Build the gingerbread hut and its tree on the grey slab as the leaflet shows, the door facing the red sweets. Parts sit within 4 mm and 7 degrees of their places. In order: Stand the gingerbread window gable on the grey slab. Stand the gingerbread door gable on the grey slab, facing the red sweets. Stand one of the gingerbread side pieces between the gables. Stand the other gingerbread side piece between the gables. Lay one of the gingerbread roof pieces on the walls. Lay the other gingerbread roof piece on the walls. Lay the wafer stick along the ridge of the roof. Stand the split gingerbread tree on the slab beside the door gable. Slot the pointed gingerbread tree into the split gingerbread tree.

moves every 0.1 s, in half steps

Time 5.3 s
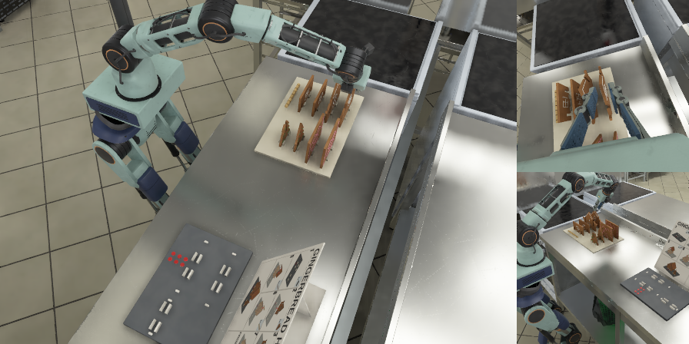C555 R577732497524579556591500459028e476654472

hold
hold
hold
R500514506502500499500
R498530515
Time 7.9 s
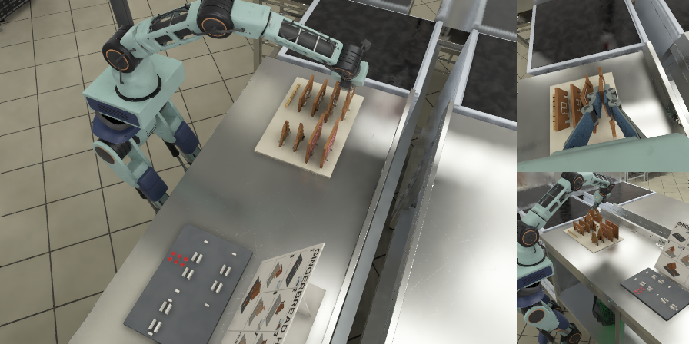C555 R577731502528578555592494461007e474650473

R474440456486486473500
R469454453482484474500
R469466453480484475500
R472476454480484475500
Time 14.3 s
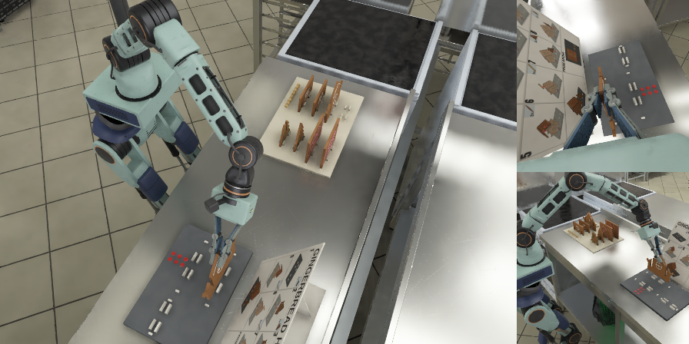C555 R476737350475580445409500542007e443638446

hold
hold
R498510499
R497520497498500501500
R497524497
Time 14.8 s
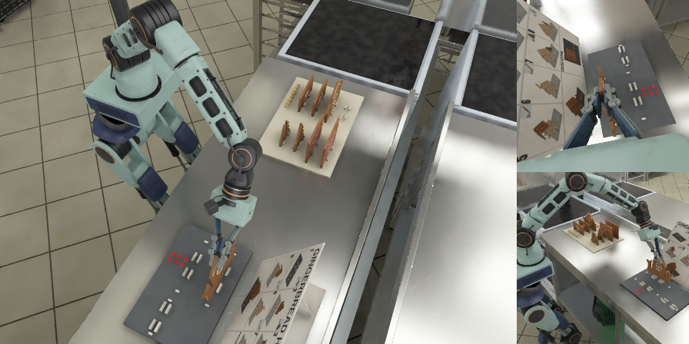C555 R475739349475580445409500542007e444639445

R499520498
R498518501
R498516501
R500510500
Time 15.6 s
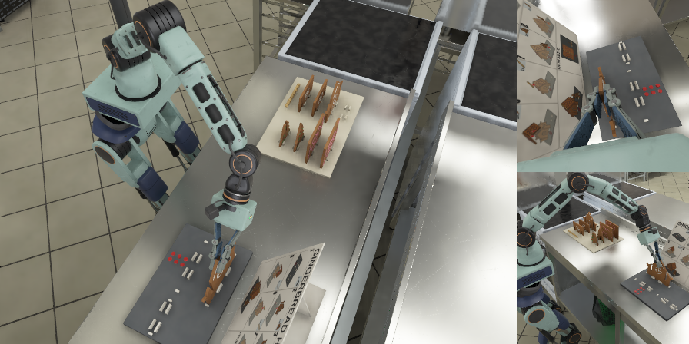C555 R475743349475579444409501542007e445640445

hold
hold
hold
hold
hold
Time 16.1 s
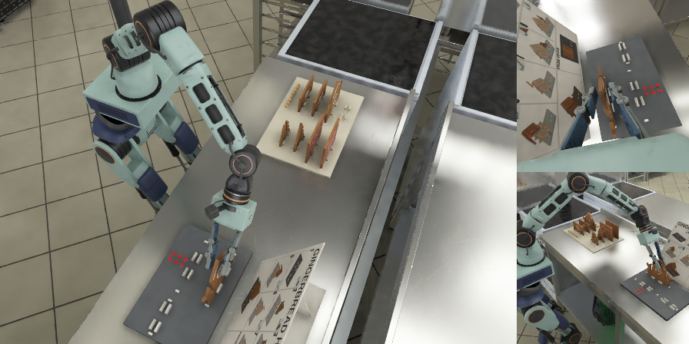C555 R475744349475579444409501542028e446641445

R504492505
R507478515
R513464528
R517458537499498498500
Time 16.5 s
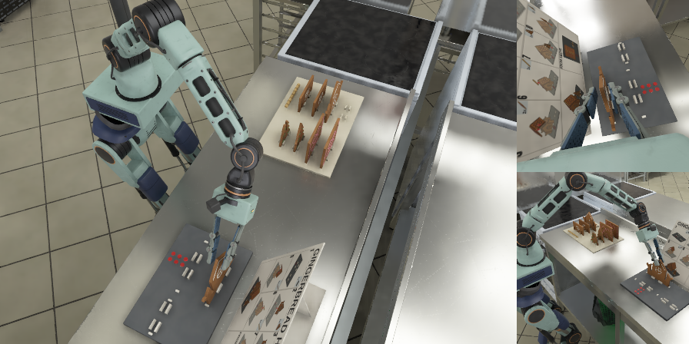C555 R477739353475579444409501542028e445638447

R525462547498496492500
R531472555496496487500
R536482562495494483500
R541488565496494478500
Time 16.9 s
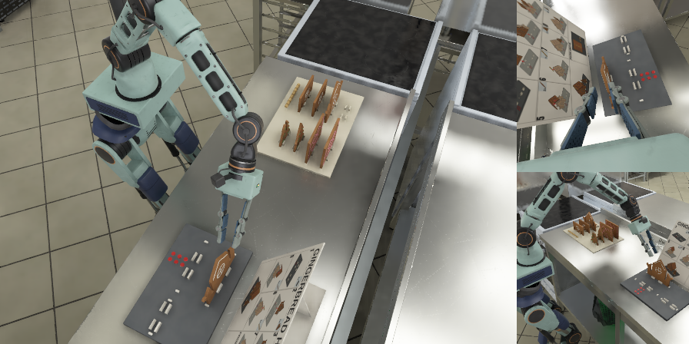C555 R482733363483579441408509539028e442629457

R542490569497492476500
R542492571499492475500
R544494575502490472500
R546496576504490472500
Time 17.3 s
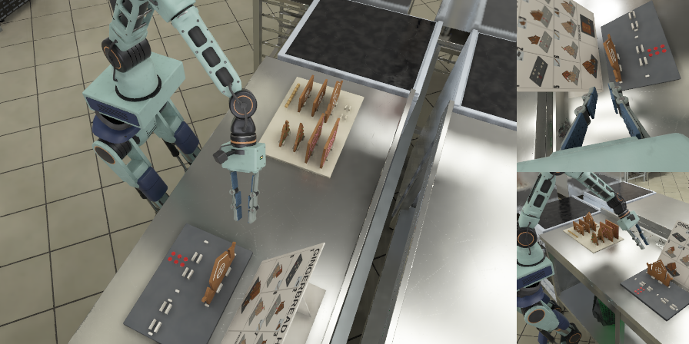C555 R492731378501579439409527533028e437621468

R547496580506490471500
R549496579510490472500
R550498581514490471500
R550500583517490472500
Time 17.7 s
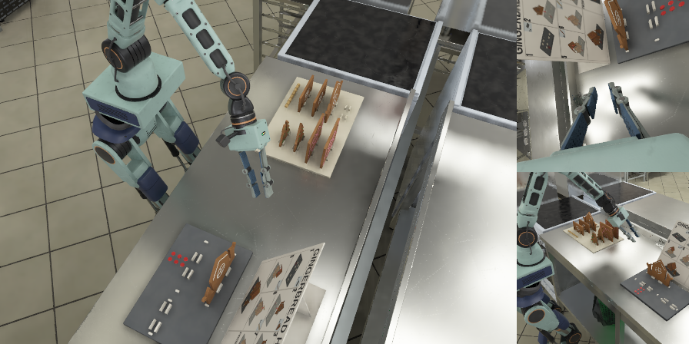C555 R504730398526579445416547528028e432616476

R551500587519488473500
R552500589521488473500
R551502587524488476500
R554504590527488479500
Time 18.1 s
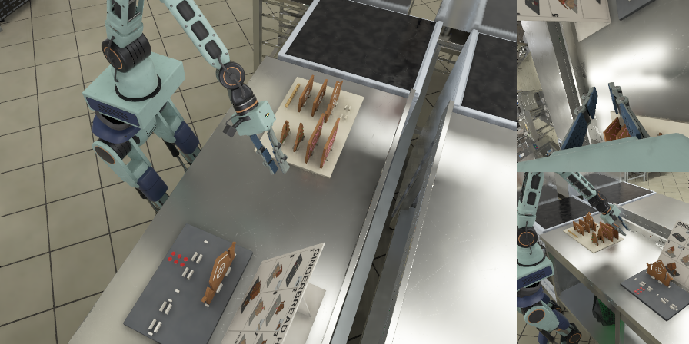C555 R515730418546579461424559529028e428614478

R554504588530488481500
R554504590533488484500
R552502589534488488500
R552502589535486491500
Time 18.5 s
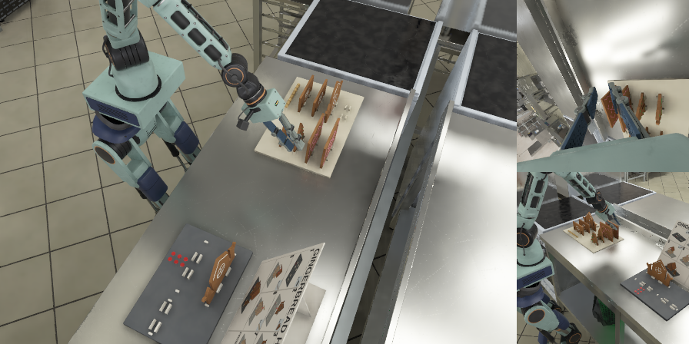C555 R527730437558580483429560537028e422616466

R554502590536486495500
R554500588537488497500
R551502587534488502500
R549502585533488505500
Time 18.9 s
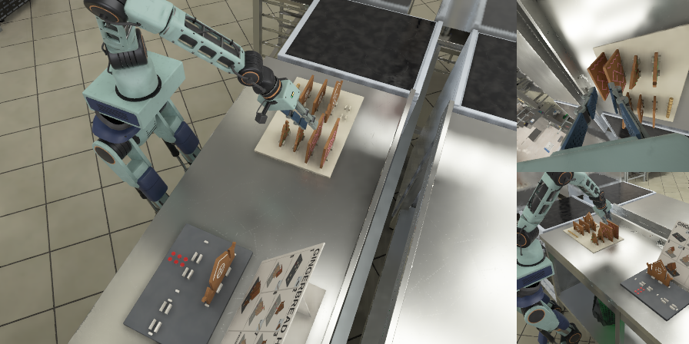C555 R537730455560580507426551544028e423626448

R549504585531488507500
R548504584531488512500
R545506580527490515500e561556473
R545506580526490517500e569554485
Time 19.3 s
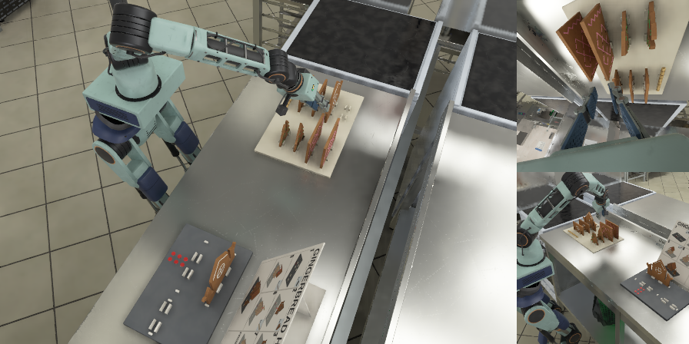C555 R549731476550580533418532548028e434639439

R543506581524490518500e574554496
R542506577520490519500
R541506573516490518500
R538508570514492519500
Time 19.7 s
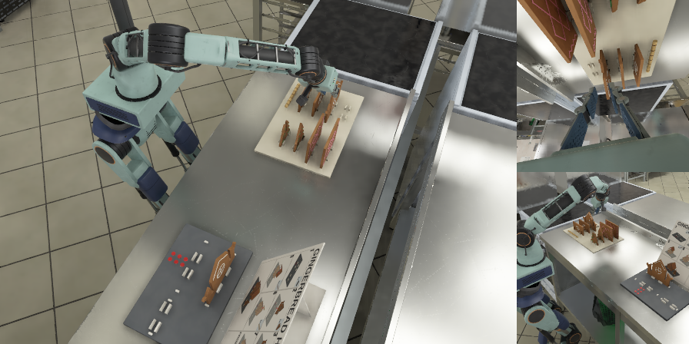C555 R557732491537580547412514545028e451651440

R533510559512494517500
R524512545508496512500
R514510525504498505500
R505504511
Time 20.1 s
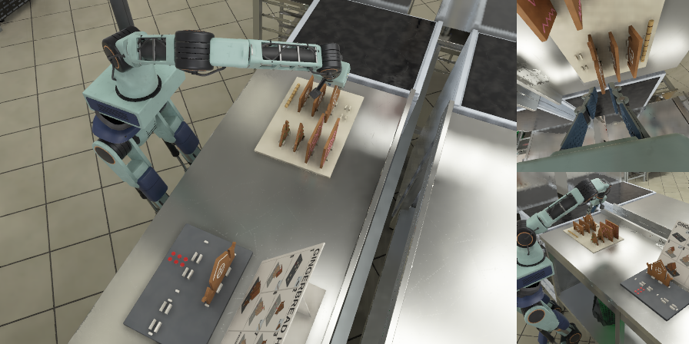C555 R563734503525580555409500541028e463658446

R501502502
hold
R502500499
hold
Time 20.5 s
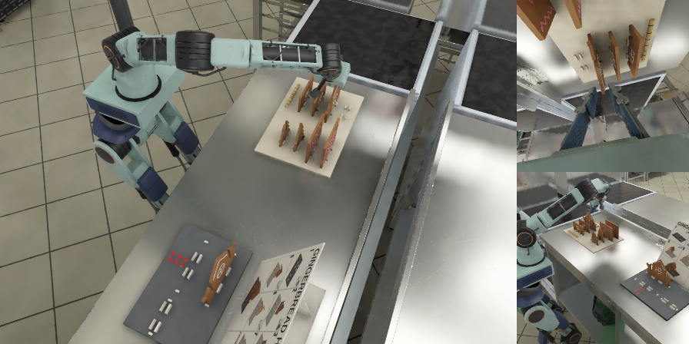C555 R564734503525580555409500542028e463658446

hold
hold
R504510507
R511520515498500501500
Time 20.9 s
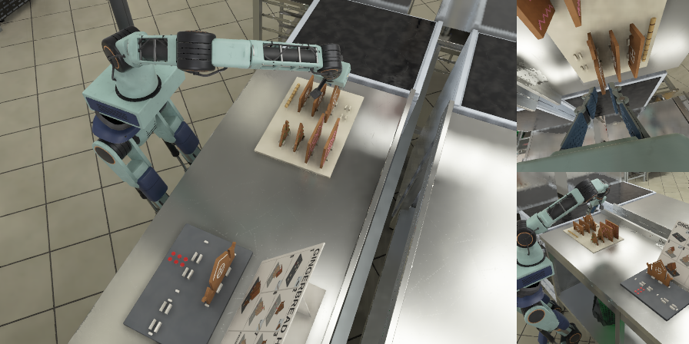C555 R564736505525580555409500541028e463658446

R512528519
R511530522
R508528519
R507522515
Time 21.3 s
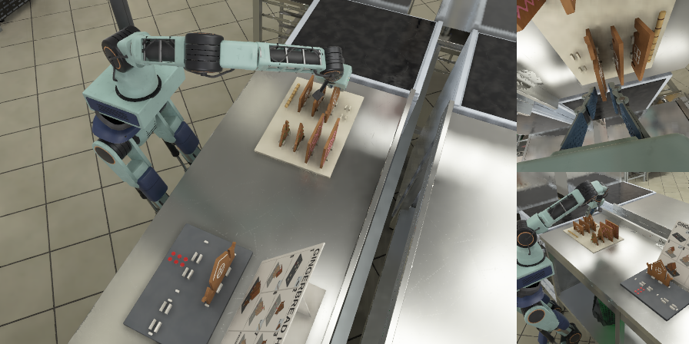C555 R566741508525580554409500541028e467662449

R505512509
R501506504
hold
hold
hold
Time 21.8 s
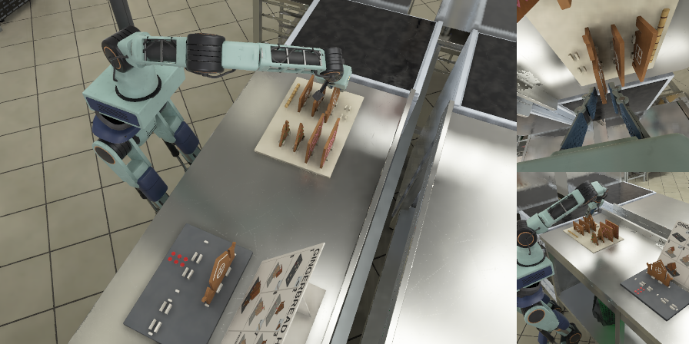C555 R567743510525580554409500542028e468662449

R500500500500500500472
hold
hold
hold
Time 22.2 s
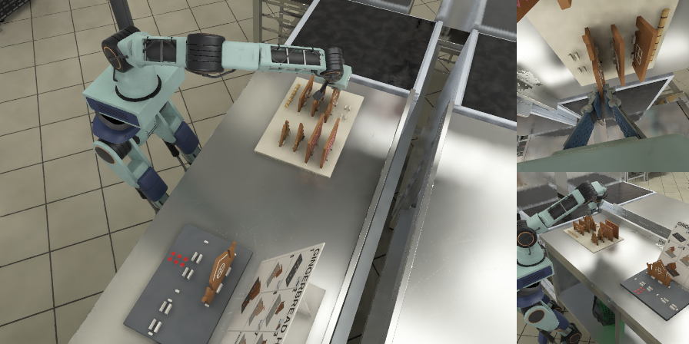C555 R567743510525580554409500542007e468662449

hold
hold
R500488500
R500468500
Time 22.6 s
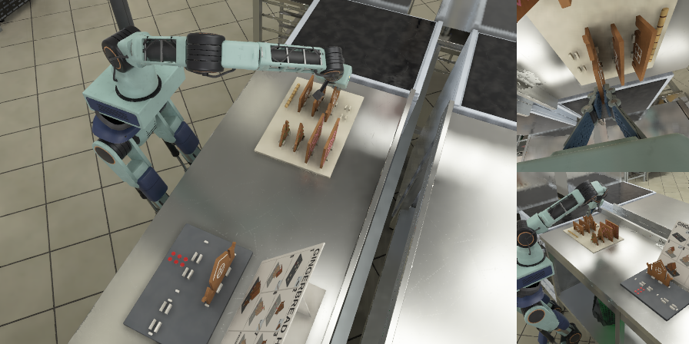C555 R567743510525580554409500542007e468662449

R496444495500504500500
R491426484500510500500
R481420470500516500500
R470424457500524500500
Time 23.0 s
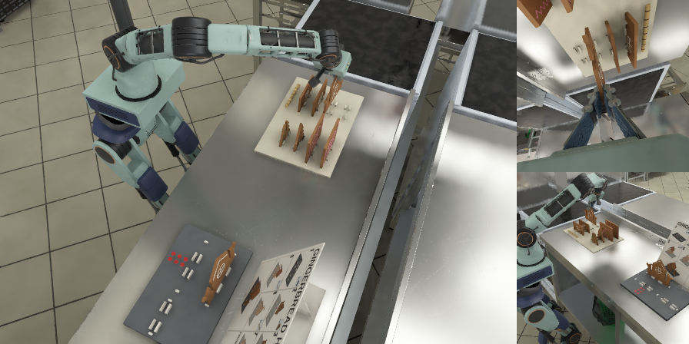C555 R564726505531580551414501551007e461652449

R461436447501532502500
R455450441501534502500
R456460438500536500500e418438498
R456468436500536500500
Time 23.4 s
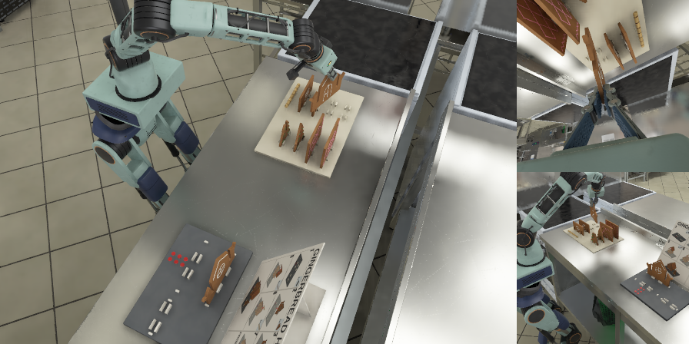C555 R554715492544580541431501572007e443636448

R454476437501538502500
R454480439501538502500
R456484436501536502500
R456486436501536502500
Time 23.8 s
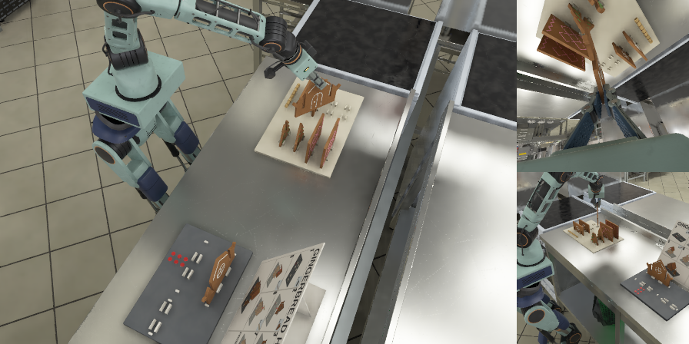C555 R544711478553580528454500589007e427624453

R456490436500536500500
R454492439498538501500
R454492437499538502500
R454494439501536502500
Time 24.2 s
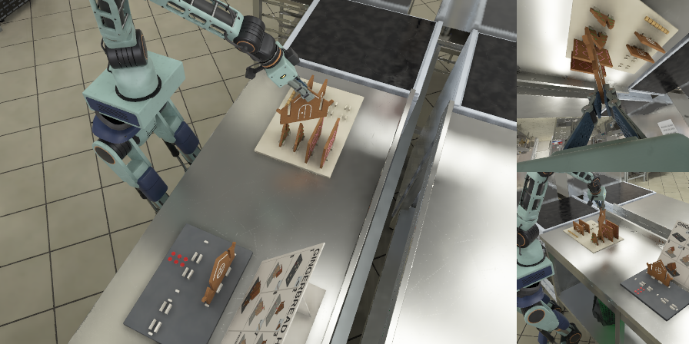C555 R534710464558580511481500598007e416616464

R454496437500536500500
R454498437498538501500
R454498439499538502500
R454498437501538502500
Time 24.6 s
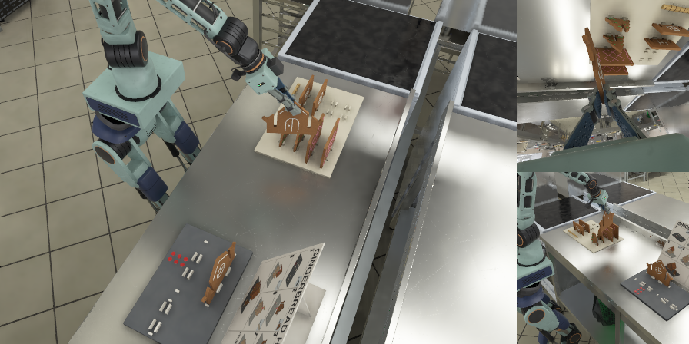C555 R524709450559581494510500600007e410611476

R452500437500536500500
R452502437498538501500
R454502437498538501500
R454500439500538500500
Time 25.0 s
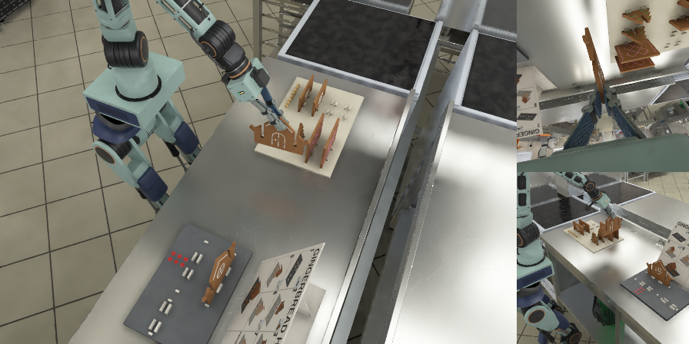C555 R514710436555580478538500593007e409609487

R452500437500538500500
R452502439501538502500
R452502437501538502500
R452502439498536501500
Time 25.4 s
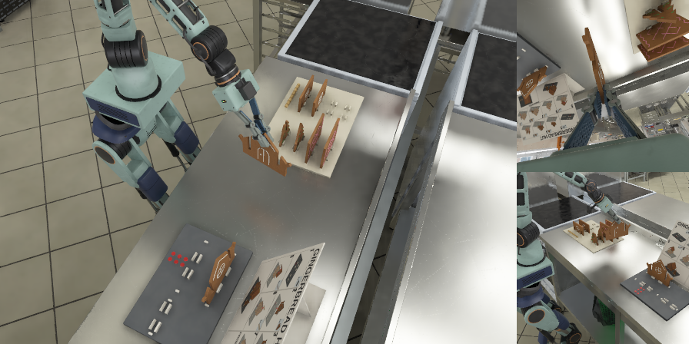C555 R503710422546581463563499578007e409608490

R452504439498538501500
R452504439500538500500
R452504437500538500500
R452504437500538500500
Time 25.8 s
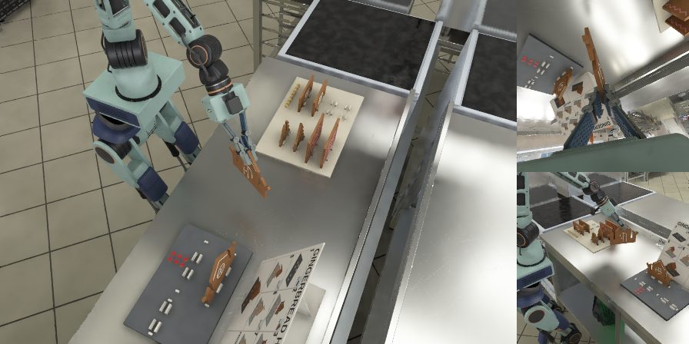C555 R493711408534581452582500557007e409609488

R452506439500538500500
R452508439500538500500
R452508437500540500500
R452510439500538500500
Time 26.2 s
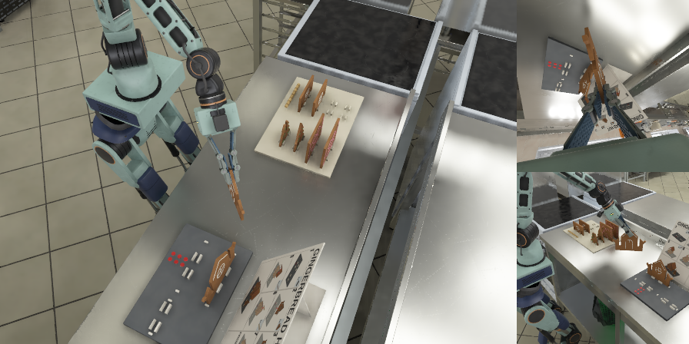C555 R482713394519581444595499531007e411610481

R455510441498538501500e508510456
R452512439498538501500
R450514438500538500500
R452516439500538500500
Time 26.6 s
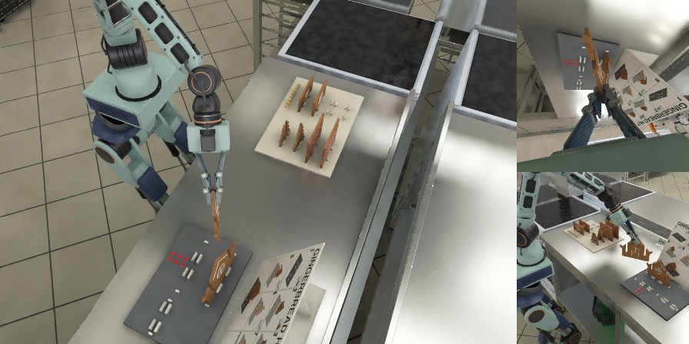C555 R471716380502581442600500502007e413613471

R452520439498538501500
R452524439498536501500
R453528441500536500500
R456534444500536500500
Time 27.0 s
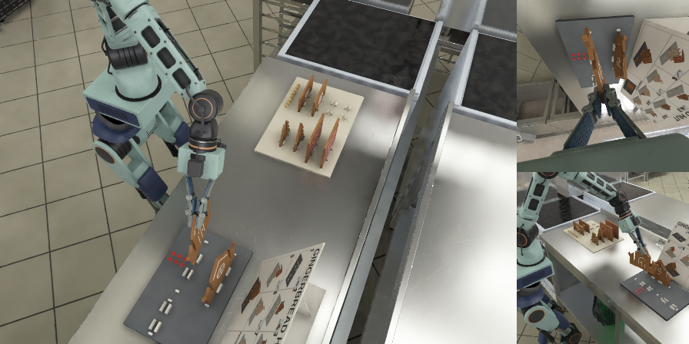C555 R461722367485581444596500474007e418618460

R460546450498532501500
R469554459498524501500
R479554473498516501500e514532456
R490548486
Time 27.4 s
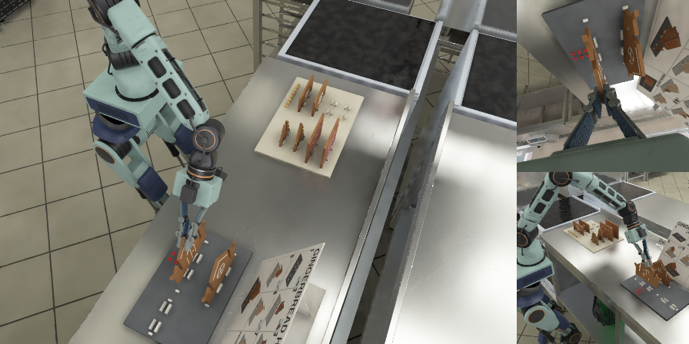C555 R455732359475581447591500459007e422626449

R497532497499502498500
R501514502
hold
hold
hold
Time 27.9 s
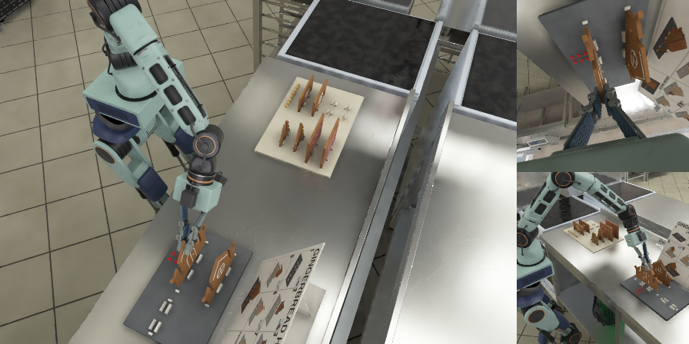C555 R455737359476581447591499458007e423627447

hold
R500500500
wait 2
R499508498501500502500
R499516498
R499520498
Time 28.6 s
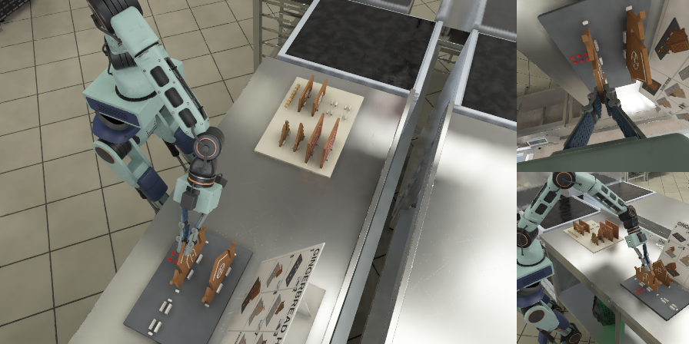C555 R455738359475581447591500458007e424629445

R500518500
R500514500
R500514500
R500510500
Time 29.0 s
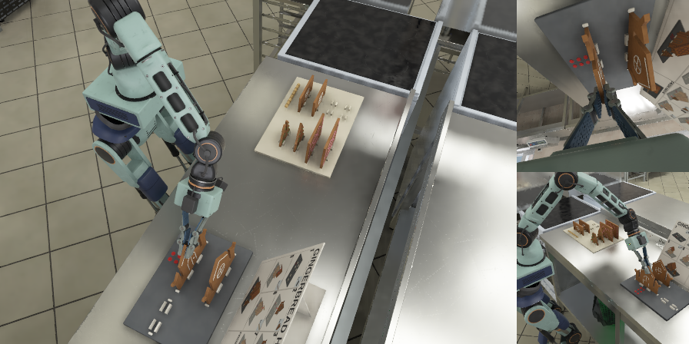C555 R455743358475581447591500458007e425630444

hold
R500502500
hold
hold
R500502500500500500521
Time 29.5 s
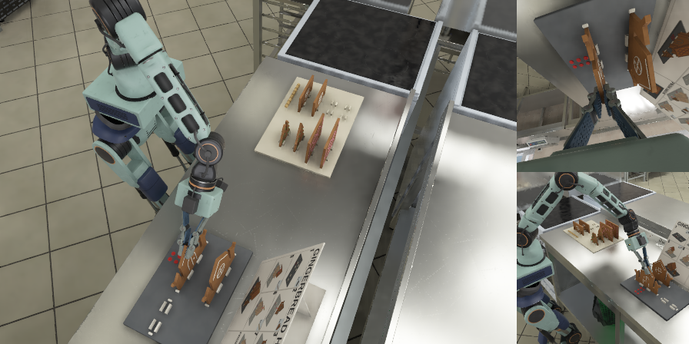C555 R455743358475581446591500458007e425630444

hold
hold
hold
hold
hold
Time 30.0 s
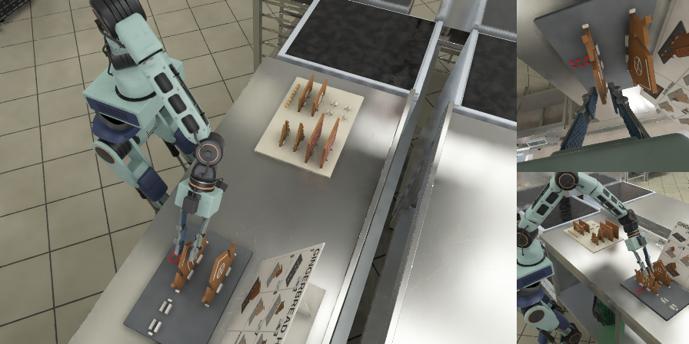C555 R455743358475581446591500458028e425630444

R501492504
R507476515
R514464527
R519460536499500498500
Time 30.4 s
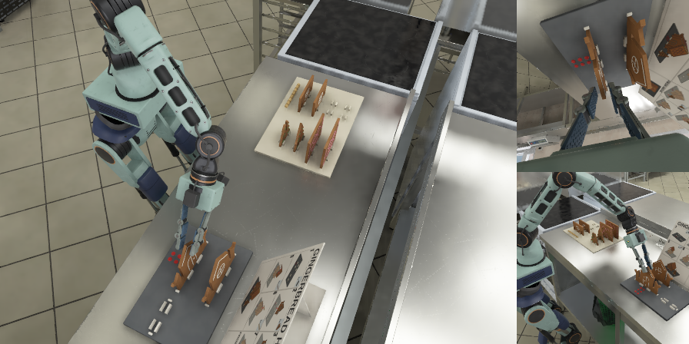C555 R456739362475581446591500458028e425627447

R525464542498498492500
R533472553496496487500
R538484562497494482500
R542490563496492480500e484472544
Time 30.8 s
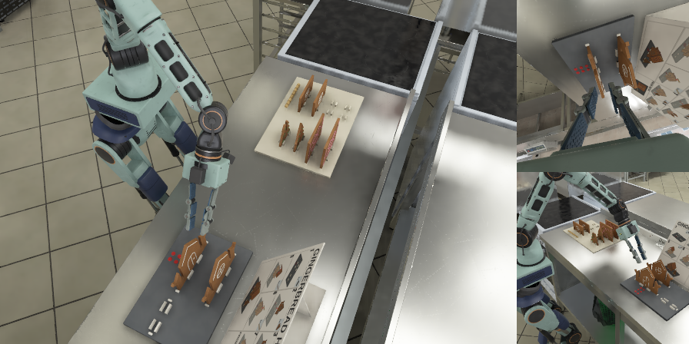C555 R463732373484581443591490461028e423620458

R545494566497492478500e484476543
R546496570501492477500
R549498571503492476500
R552498574505492474500
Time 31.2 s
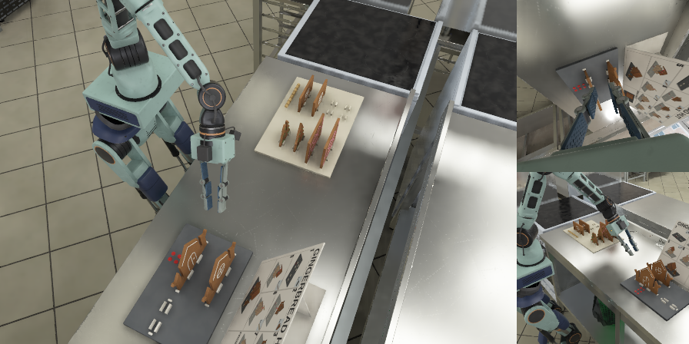C555 R472731386500581442591476466028e420615468

R550500575506492473500
R550502575509492474500
R552502576511492474500
R553502578513490475500
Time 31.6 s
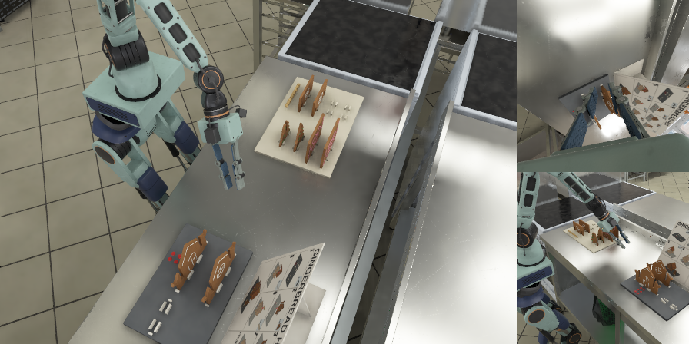C555 R485731405523582448585457470028e417612477

R553504580516490476500
R556506581520492477500
R558504581523492478500
R560504582523490480500
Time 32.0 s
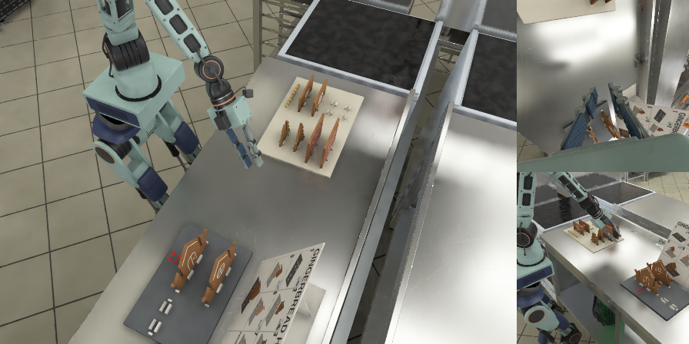C555 R497732423540583461579447469028e416611481

R559508585526490482500e488506468
R556510588529490485500e484510448
R553510586530490489500
R556508589531490491500
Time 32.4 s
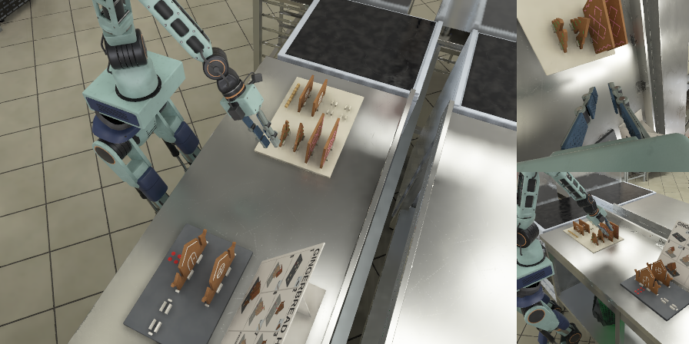C555 R510733443551584481575446463028e414612473

R558508589532490495500
R557508585531490499500
R557508583530490501500
R555508586530490503500e533550421
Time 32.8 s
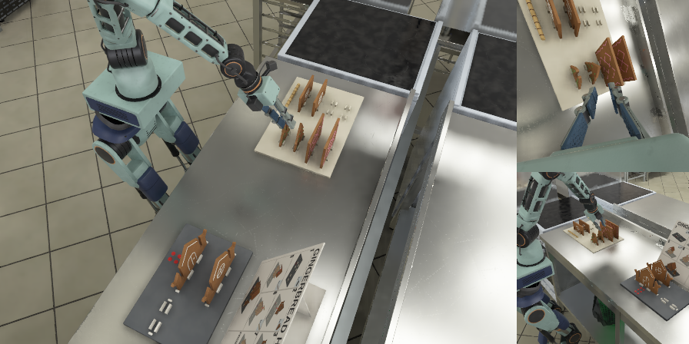C555 R522735462553585504577454457028e417619457

R555510584529492506500e541556427
R552510580526492509500e551556441
R549510579524492510500
R548510577522492512500
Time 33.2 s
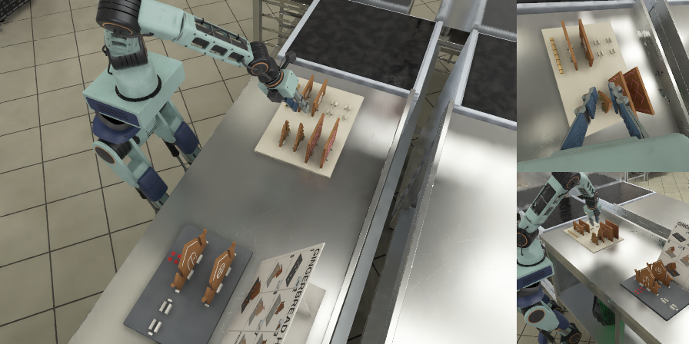C555 R534736480547585524583468454028e429631444

R548512575519492515500
R547512572517494514500
R544514570515494514500e570554496
R542514569515494514500
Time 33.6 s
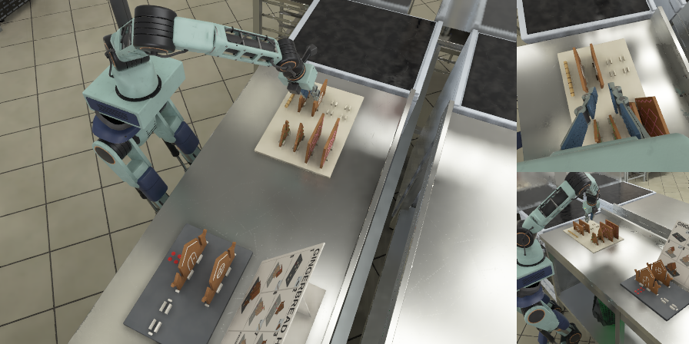C555 R544739497534586538588485455028e445643442

R541516567511494515500
R538520564508496514500
R531524555508496512500
R521524535504498507500
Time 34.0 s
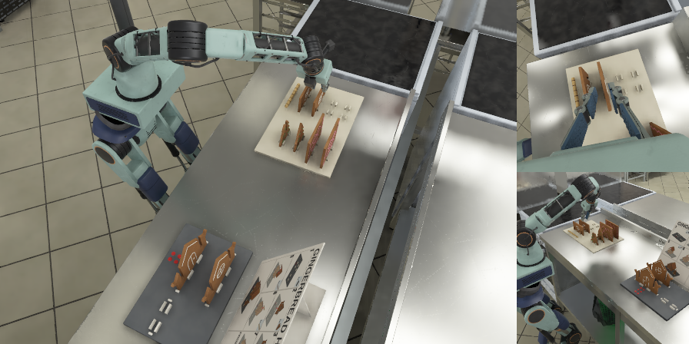C555 R552744511522586546591499458028e460653447

R512518519
R505508509
hold
R500500500500500500500
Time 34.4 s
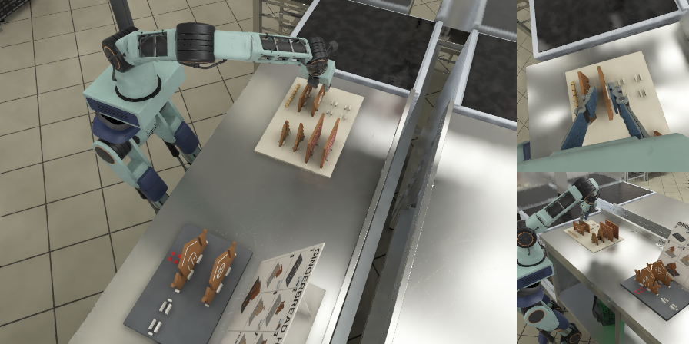C555 R554746513521586547591500458028e463655449

hold
hold
hold
hold
R504512505
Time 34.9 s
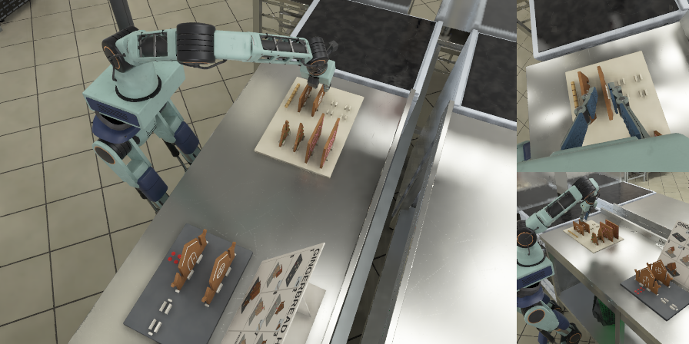C555 R554746513521586547591500458028e463655449

R505522511e513516502
R507530515e518520503
R508530514498500501500e517516509
R507530515
